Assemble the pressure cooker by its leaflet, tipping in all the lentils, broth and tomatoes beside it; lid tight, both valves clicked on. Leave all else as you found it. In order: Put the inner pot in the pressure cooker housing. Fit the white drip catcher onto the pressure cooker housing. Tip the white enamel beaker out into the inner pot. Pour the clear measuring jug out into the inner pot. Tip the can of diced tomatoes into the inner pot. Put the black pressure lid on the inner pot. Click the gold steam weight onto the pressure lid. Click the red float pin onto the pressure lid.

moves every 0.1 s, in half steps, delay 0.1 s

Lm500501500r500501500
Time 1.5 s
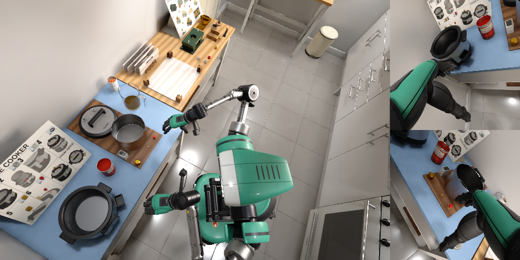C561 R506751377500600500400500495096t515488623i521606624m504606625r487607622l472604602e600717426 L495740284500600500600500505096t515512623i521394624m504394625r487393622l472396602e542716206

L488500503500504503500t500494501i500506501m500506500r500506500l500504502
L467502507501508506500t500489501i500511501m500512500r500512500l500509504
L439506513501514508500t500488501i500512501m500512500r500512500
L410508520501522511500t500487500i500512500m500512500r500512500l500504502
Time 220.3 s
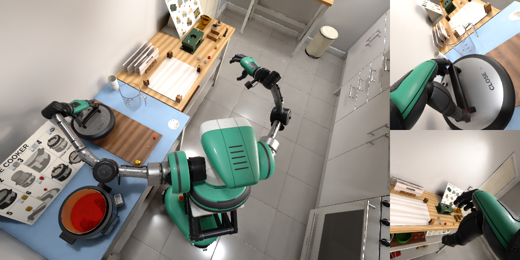C561 R577690441474586543455450574076t515501624i521592626m504593625r487593621l473593608e650730401 L392743386500600500460500408096t515513622i524381617m503394623r488391621l471394601e434727312

L504488495t502466502i495543508
L501494498
hold
hold
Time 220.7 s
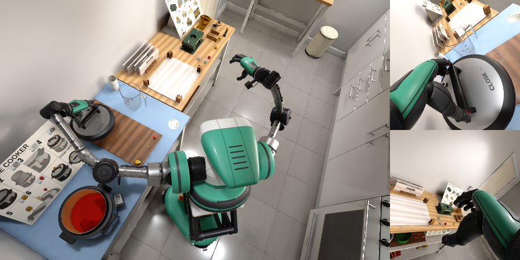C561 R577690441474586543455450574076t515501624i521592626m504593625r487593621l473593608e650730401 L392743386501600499460500408096t516513622i523381617m503395623r488391621l471394601e434726313

R502492497 L502488497t501467502i494543508m504503500
R504484495e497488498 L502480497e501482498
R502474494e495480493 L502468497e502466494
R502464494502500501500e497470490 L502458497503500500500i495545508e505450491
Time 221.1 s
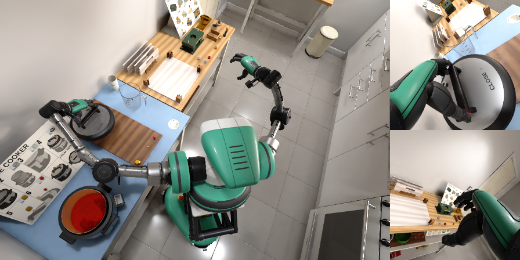C561 R577686440474586543455450574076t515501624i521592626m504593625r487593621l473593608e649727401 L392738386501600499460500408096t516513622i523381617m503395622r488391621l471394601e434723312

R502460494e499466489 L502454497e505442491
R504456498e497460488 L502448497502500501500e506436492
R503444500e494450488 L503442500t500468502m505502500e507428495
R501452498e494456488 L501446498e507434498
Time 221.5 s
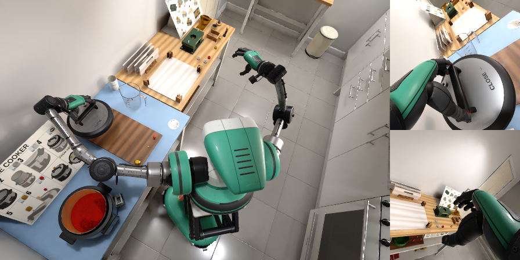C561 R577677439474586544456449574076t515501624i521592626m504593625r487593621l473593608e648718398 L393729385501600500460500409096t516514622i523381617m503395622r488391621l471394601e436709311

R501454498e497458488 L501450498e507436498
R501456498e500458487 L503454500e507440498
R503462500e500464487 L501456498e506446499
R503462500e500464487 L501456498e506446499
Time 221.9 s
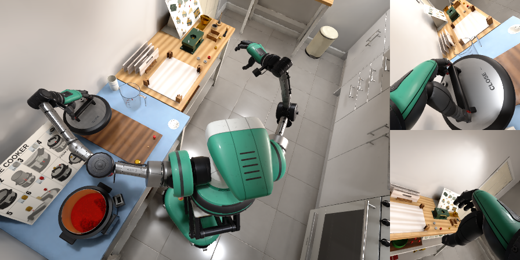C561 R577667439474586544455449574076t515501624i521592626m504593625r487593621l473593608e648709396 L393720385501600500460500409096t516514622i523381617m503395622r488391621l471394601e437696310

R501462498e500462487 L503456500e506446499
R501462498e502464488 L503458500e506448499
R503460500e499462489 L503454500t499468502i494546508m506503500e506448502
R503458500e499460489 L502452501e506448502
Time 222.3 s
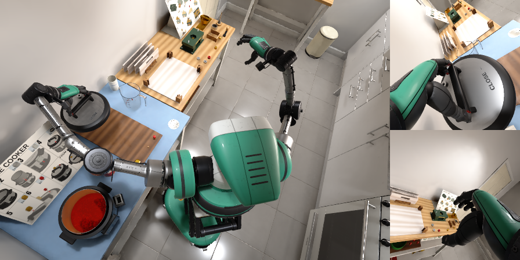C561 R577658439474586544455449574076t515501624i521592626m504593625r487593621l473593608e648700393 L393710385501600500460500408096t516514622i523381617m503395622r488391621l471394601e438685310

R502458501e499460489 L501454498e506446502
R502460501e500460490 L501454498e506448502
R501462498e499464492 L503456500e505452504
R501462498e499464492 L503458500e505454504
